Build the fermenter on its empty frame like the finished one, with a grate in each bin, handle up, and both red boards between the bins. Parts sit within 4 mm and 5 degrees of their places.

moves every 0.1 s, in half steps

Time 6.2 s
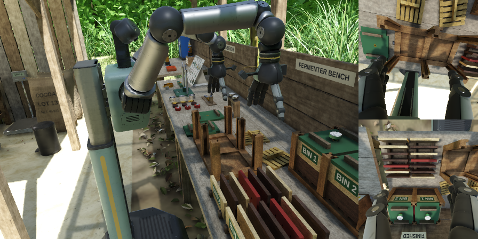C522 R568572445500600500476500597126t500425645i523574647m500574647r477574647e492504445 L544591554499600500524500403126t500576645i523426647m500426647r477426647e489509606

R496498502 L496498502
R496494502 L498496502
R496486502e506490502 L498488502e502490496
R498476502e506478502 L496476502e502478498
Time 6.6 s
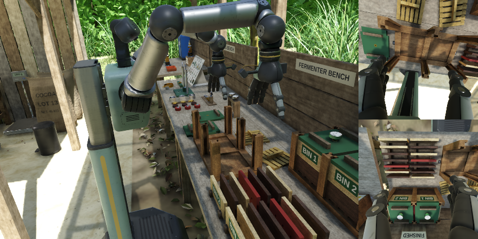C522 R568570445500600500476500597126t500425645i523574647m500574647r477574647e492503446 L544590554499600500524500403126t500576645i523426647m500426647r477426647e489508606

R498464502e506466500 L496464502e504468498
R496456502e506460502 L496456502e502460496
R496446502e506456508 L498448502e498456494
R496444502e506456512 L498446502e498456492
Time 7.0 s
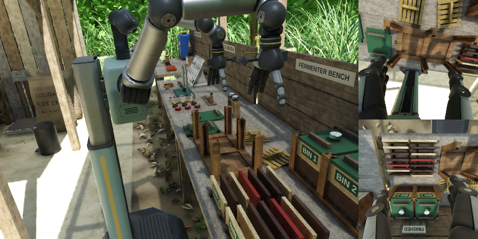C522 R568560445500600500476500597126t500425645i523574647m500574647r477574647e492494446 L544580554499600500524500403126t500576645i523426647m500426647r477426647e488499606

R498452502e506458508 L496452502e500460494
R498456502e506460504 L496458502e502460496
R496458502e506460502 L498458502e502460496
R496456502e506460502 L498456502e502462496
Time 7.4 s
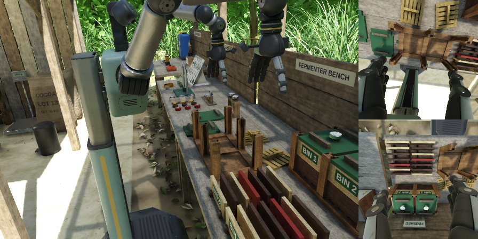C522 R568551445500600500476500597126t500425645i523574647m500574647r477574647e492484447 L544570554499600500524500403126t500576645i523426647m500426647r477426647e488490606

R496458502e506460502 L496458500e504462496
R498458502e506460502 L496460502e504462496
R498456502e506460502 L496458502e502460496
R496456502e506460502 L496458502e502460496
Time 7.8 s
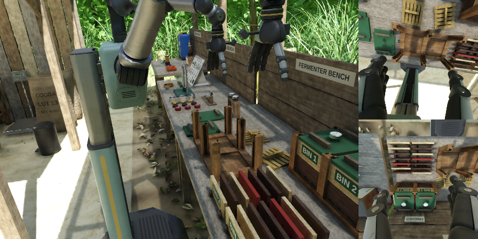C522 R568541445500600500476500597126t500425645i523574647m500574647r477574647e492475447 L544561553499600500524500403126t500576645i523426647m500426647r477426647e488481606

R496458502e506460502 L496458502e502462496
R496456502e506460504 L498458502e502462496
R496456502e506460504 L498458502e502462496
R496456502e506460504 L496456502e502460496
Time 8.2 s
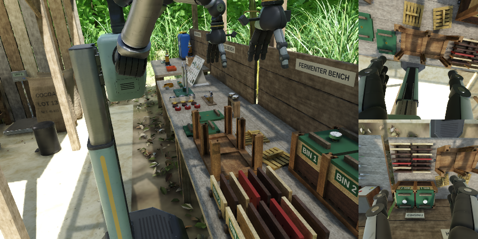C522 R568532445500600500476500597126t500425645i523574647m500574647r477574647e492466447 L544552554499600500524500403126t500576645i523426647m500426647r477426647e488472606

R496456502e506460502 L496456502e502460496
R496458502e506460500 L496460502e504462496
R496466502e506464496 L496468502e506466498
R498478502e506474494 L496478502e508474500
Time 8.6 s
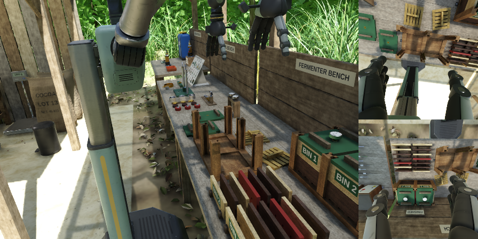C522 R568525445500600500476500597126t500425645i523574647m500574647r477574647e492457446 L544545554499600500524500403126t500576645i523426647m500426647r477426647e489463606

R498488502 L498488502
hold
R496498502
L496496502
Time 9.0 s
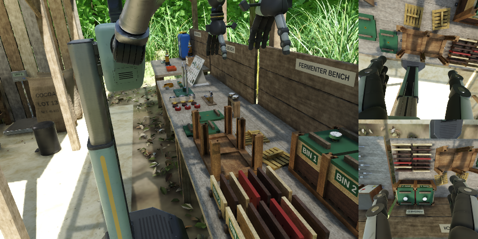C522 R568524445500600500476500597126t500425645i523574647m500574647r477574647e492456445 L544544554499600500524500403126t500576645i523426647m500426647r477426647e489461606

hold
hold
B506498494
B517495481
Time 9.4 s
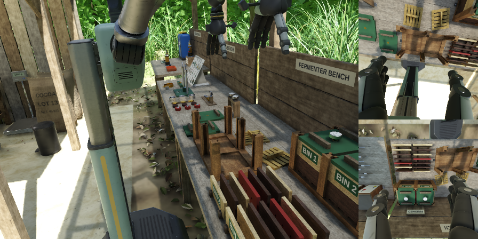C522 R567523443501600500477500597126t500425645i523574647m500574647r477574647e492456445 L545543552499600500523500403126t500576645i523426647m500426647r477426647e490461606

B529492468
B537489459
B541487455
B538488458
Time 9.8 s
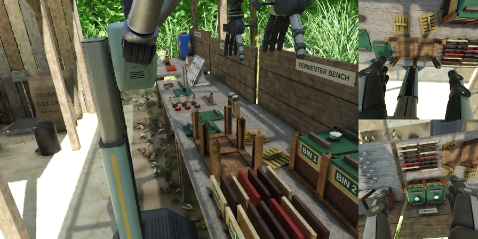C522 R573525424500600500489500599126t500425645i523574647m500574647r477574647e497456437 L564544535499600500511500401126t500576645i523426647m500426647r477426647e513462596

B529491467
B517495480
hold
hold
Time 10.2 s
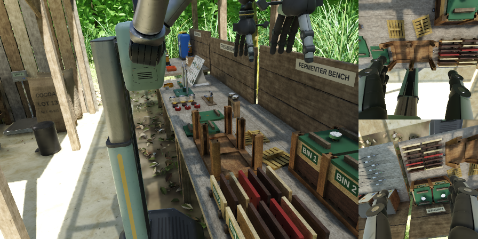C522 R572524416500600500494500600126t500425645i523574647m500574647r477574647e496455431 L569543528499600500506500400126t500576645i523426647m500426647r477426647e525461591

hold
hold
hold
hold
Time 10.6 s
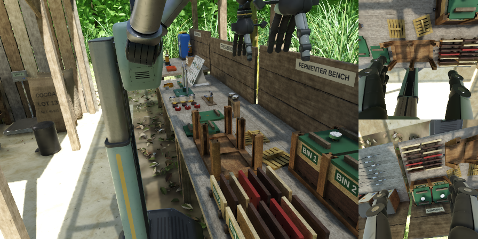C522 R572524417500600500494500600126t500425645i523574647m500574647r477574647e498456432 L569544528499600500506500400126t500576645i523426647m500426647r477426647e524461590

hold
hold
hold
hold
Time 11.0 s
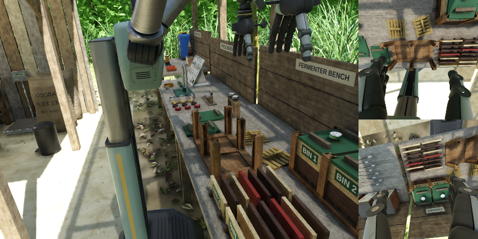C522 R572524417500600500494500600126t500425645i523574647m500574647r477574647e497456431 L568543528499600500506500400126t500576645i523426647m500426647r477426647e525461590

Rt500503500i500497500m500497500r500497500 L502508510500494500500t500497500i500503500m500503500r500503500
R502502500t500506500i500494500m500494500r500494500 L509522515500486500500t500493500i500507500m500507500r500507500
Rt500509500i500491500m500491500r500491500 L513534526500478500500t500490500i500510500m500510500r500510500
Rt500511500i500490500m500490500r500490500 L513542536500470502500t500489500i500510500m500510500r500510500
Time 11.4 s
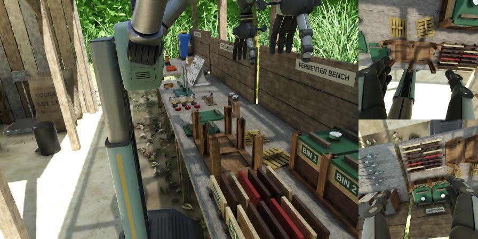C522 R572524416500600500494500600116t500432645i523566647m500566647r477566647e498456431 L571549532499600500519500402115t500568645i523435647m500435647r477435647e527464593

Rt500510500i500489500m500489500r500489500 L512546543500466502500t500490500i500510500m500510500r500510500
Rt500508500i500489500m500489500r500489500 L514548544500464500500t500492500i500511500m500511500r500511500
Rt500506499i500489499m500489499r500489499 L514550544502464500500t500494500i500511500m500511500r500511500
Rt500506499i500489499m500489499r500489499 L516550542502464500500t500494500i500511500m500511500r500511500
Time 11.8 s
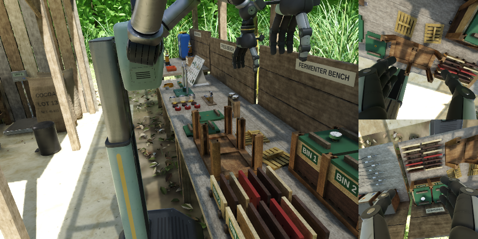C522 R572524417500600500494500600094t500441645i523553647m500553647r477553647e498456431 L574560541498600501544502410094t500559646i523447647m500447647r477447647e533471600

Rt500506500i500489500m500489500r500489500 L516550542500464500500t500494500i500511500m500511500r500511500
Rt500507499i500489500m500489500r500489500 L516552542500464500500t500493500i500511500m500511500r500511500
Rt500509499i500489500m500489500r500489500 L516550544500466500500t500492499i500511500m500511500r500511500
Rt500510500i500488500m500488500r500488500 L516550544500464500500t500491499i500512500m500512500r500512500
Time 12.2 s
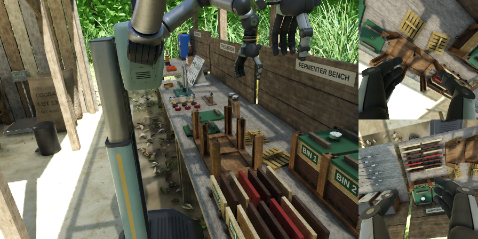C522 R572524417500600500494500600076t500447645i523541646m500541646r477541646e498456431 L578570549497600500564502423077t500553646i523458647m500458647r477458647e537478607

Rt500510500i500488500m500488500r500488500 L514550544500464500500t500490500i500512500m500512500r500512500
Rt500510500i500488500m500488500r500488500 L516550542502464500500t500490500i500512500m500512500r500512500
Rt500510500i500488500m500488500r500488500 L516550544502464500500t500490500i500511500m500511500r500511500
Rt500510500i500488500m500488500r500488500 L516550542500464500500t500490500i500506500m500506500r500506500
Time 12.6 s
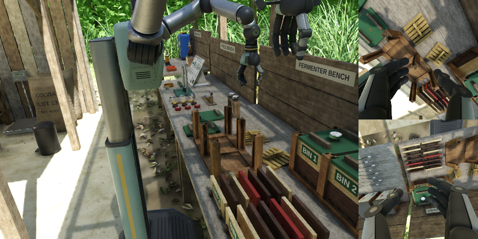C522 R572524417500600500494500600052t500458645i523528647m500528647r477528647e498456431 L582582558497600501583503444053t500543645i523472647m500472647r477472647e540486613

Rt500511500i500495500m500495500r500495500 L516550544500464500500t500489500i500504500m500504500r500504500
Rt500512500i500495500m500495500r500495500 L516550544500464502500t500488500
Rt500512500i500497500m500497500r500497500 L516550542500464500500t500491500
Rt500512500 L516552542500464500500t500492498i500505499m500505499r500505499
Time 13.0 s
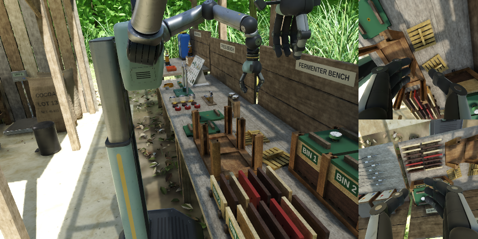C522 R572524417500600500494500600031t500472645i523520647m500520647r477520647e498456431 L587595568496600500596504472037t500530645i523476647m500476647r477476647e543495619

Rt500503499i500497499m500497499r500497499 L516552542500464500500t500498500i500501500m500501500r500501500e506534513
Rt500512496i500492498m500492498r500492498 L516550542500464500500t500497500
Rt500502500i500499500m500499500r500499500 L513550538502466500500t500498500i500498500m500498500r500498500
Rt500501500 L512554534502466500500
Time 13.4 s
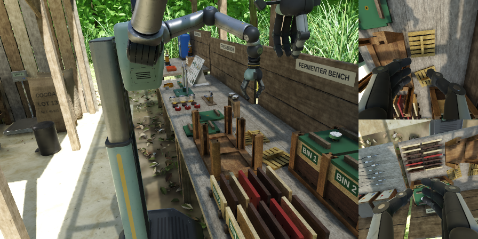C522 R572524417500600500494500600019t500479644i523516646m500516646r477516646e498456431 L590606576495600500600505498033t500527645i523477647m500477647r477477647e544502622

Rt500509498i500497499m500497499r500497499 L510564531500470500500
Rt500499501i500502501m500502501r500502501 L509572527500476500500t500499500
Rt500501500i500501500m500501500r500501500 L506586521500486500500
Rt500497502i500503501m500503501r500503501 L504598513
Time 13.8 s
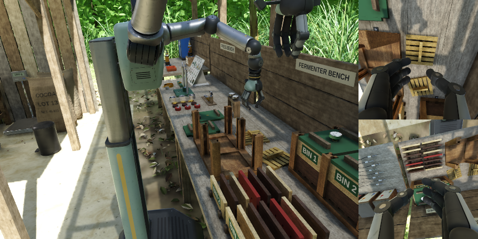C522 R572524417500600500494500600018t500481644i523517646m500517646r477517646e498456431 L592621581494600499599506513032t500526645i523476647m500476647r477476647e545514623

Rt500499501 L501604506
L498602502
Ri500501500m500501500r500501500 L496600503
L498588500
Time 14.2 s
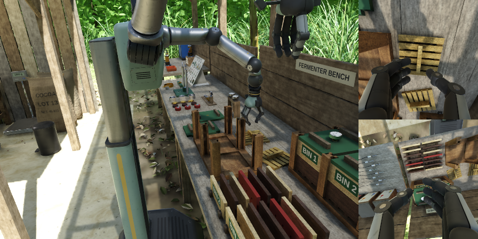C522 R572524417500600500494500600021t500480645i523518646m500518646r477518646e498456431 L593644581494600499599506513032t500526645i523476647m500476647r477476647e547529618

L498564500
L498540502
L498518502
L496506501
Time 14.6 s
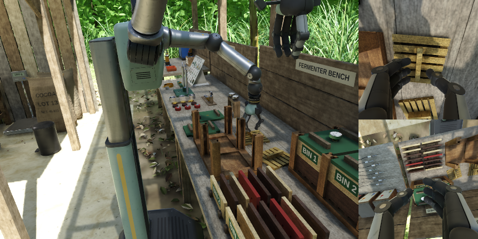C522 R572524417500600500494500600021t500480645i523519646m500519646r477519646e497456431 L593654582495600499599506513032t500526645i523476647m500476647r477476647e547536615

hold
hold
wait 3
R495496505
L496496503
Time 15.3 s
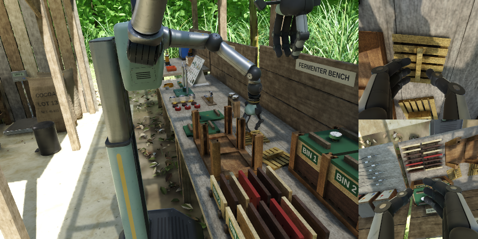C522 R572524417500600500494500600021t500480645i523519646m500519646r477519646e497456431 L593655581495600499599505513032t500526645i523476647m500476647r477476647e547536615

hold
hold
hold
L498510500
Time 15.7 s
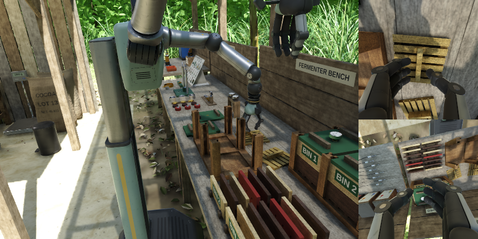C522 R572524417500600500494500600021t500480645i523519646m500519646r477519646e497456431 L592654582495600499599505513032t500526645i523476647m500476647r477476647e547536615

L498522498
L498528498
L498526500
L496524501
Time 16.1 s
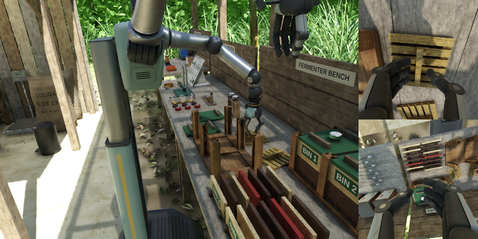C522 R572524417500600500494500600021t500480645i523519646m500519646r477519646e497456431 L593660581495600499599505513032t500526645i523476647m500476647r477476647e546541612

L496520501t500499500i500502500m500502500r500502500
L498512502t500496500i500505500m500505500r500505500
hold
L496500503t500496500i500505500m500505500r500505500
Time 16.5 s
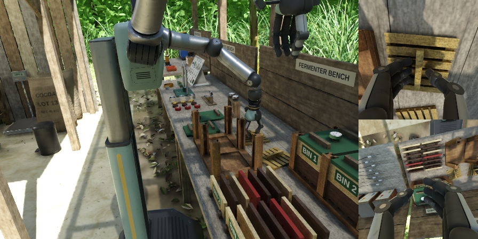C522 R572524417500600500494500600021t500480645i523519646m500519646r477519646e497456431 L593663581495600499599505513026t500524645i523479647m500479647r477479647e546543611

Lt500496500i500505500m500505500r500505500
Lt500496500i500505500m500505500r500505500
Lt500496500i500505500m500505500r500505500
Lt500496500i500505500m500505500r500505500
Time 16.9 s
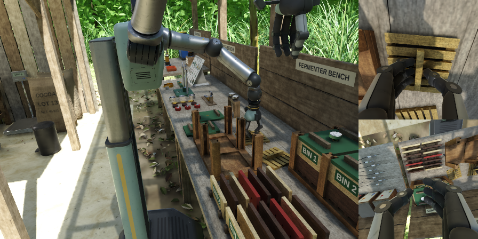C522 R572524417500600500494500600021t500480645i523519646m500519646r477519646e497456431 L592663581495600499599505513017t500520645i523485647m500485647r477485647e546543611

Lt500496500i500505500m500505500r500505500
Lt500496500i500505500m500505500r500505500
Lt500501500i500505500m500505500r500505500
Lt500494498i500503499m500503499r500503499
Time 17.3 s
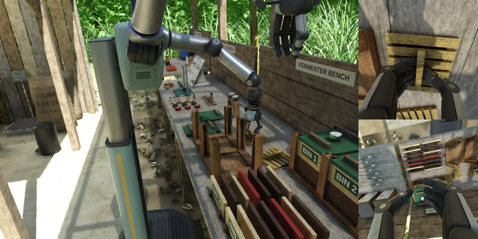C522 R572524417500600500494500600021t500480645i523519646m500519646r477519646e497456431 L592663581495600499599505513011t500517645i523488647m500488647r477488647e546543611

Lt500482492i500508496m500508496r500508496
Lt500471484i500513493m500513493r500513493
Lt500469482i500515492m500515492r500515492
Lt500470483i500516493m500516493r500516493
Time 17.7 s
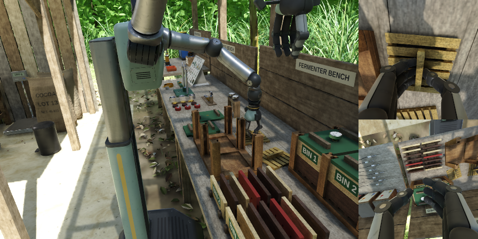C522 R572524417500600500494500600021t500480645i523519646m500519646r477519646e497456431 L592663581495600499599505513008t500515644i523490646m500490646r477490646e546543611

hold
L498494500t500471484
L498480500
L498460502
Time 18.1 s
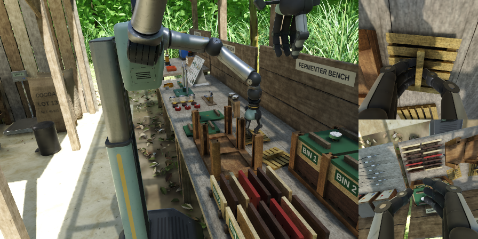C522 R572524417500600500494500600021t500480645i523519646m500519646r477519646e497456431 L592662581495600499599505513008t500515644i523489646m500489646r477489646e546542612

L499432504
L498410502
R494496503 L496396503
L496392501
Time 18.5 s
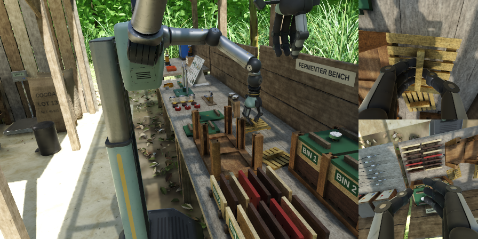C522 R572524417500600500494500600021t500480645i523519646m500519646r477519646e497456431 L593644581495600499599505513008t500515644i523489646m500489646r477489646e547530619

L496390501500500502500
L496392501
L494392501
L492398499500498500500
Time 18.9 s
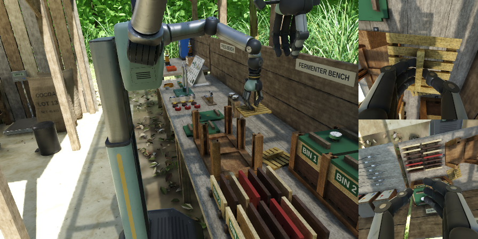C522 R572524417500600500494500600021t500480645i523519646m500519646r477519646e497456431 L592618581495600499599505513008t500515644i523489646m500489646r477489646e545515624

L483424497500492500500
L473452495500484502500
L470472491500474502500
L468484491500466500500e494494513
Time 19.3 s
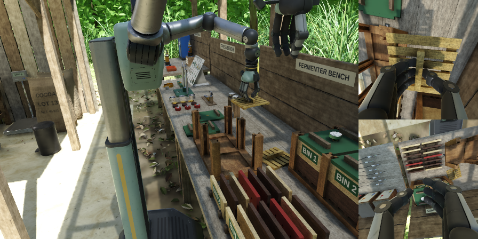C522 R572524417500600500494500600021t500480645i523519646m500519646r477519646e497456431 L587608579495600499596505528008t500515644i523489646m500489646r477489646e543509628

L464494490500464500500e494488511
L462496491500464500500e494490511
L459496489498464500500
L457498487498464500500
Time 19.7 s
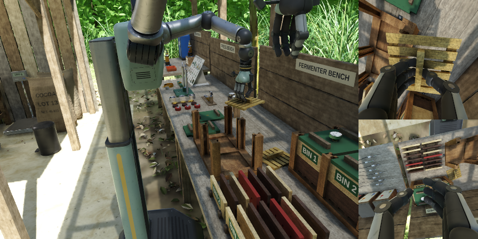C522 R572524417500600500494500600021t500480645i523519646m500519646r477519646e497456431 L579608576496600497585505553008t500515644i523489646m500489646r477489646e541508632

L457500489500464500500e496502511
L457498487500464500500e495488507
L457498487500464500500e495490507
L457498487498464500500
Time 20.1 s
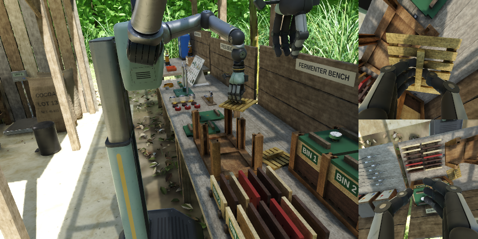C522 R572524417500600500494500600021t500480645i523519646m500519646r477519646e497456431 L570608573497600497567505574008t500515644i523489646m500489646r477489646e540507635

L457498489498464500500
L457500489500464500500
L457500487500464500500
L459498487500464500500
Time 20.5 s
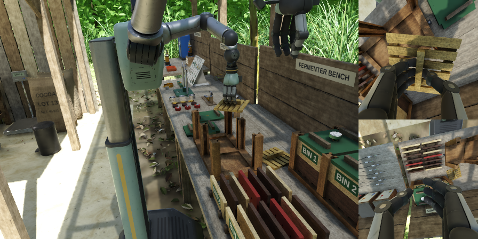C522 R572524417500600500494500600021t500480645i523519646m500519646r477519646e497456431 L562608571498600496548505588008t500515644i523489646m500489646r477489646e539509637

L457498487500462500500
L457498487500464500500e502502498
L457498487498464500500e501492494
L457500487498464500500e501482494
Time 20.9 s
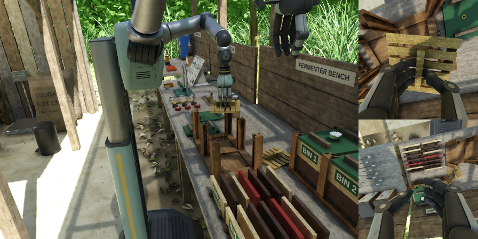C522 R572524417500600500494500600021t500480645i523519646m500519646r477519646e497456431 L554608568499600495522505598008t500515644i523489646m500489646r477489646e539509637

L453502486500464500500e505492491
L451502486500464500500e506500487
L457504487500466500500e506508491
L470506491500470500500e506512491
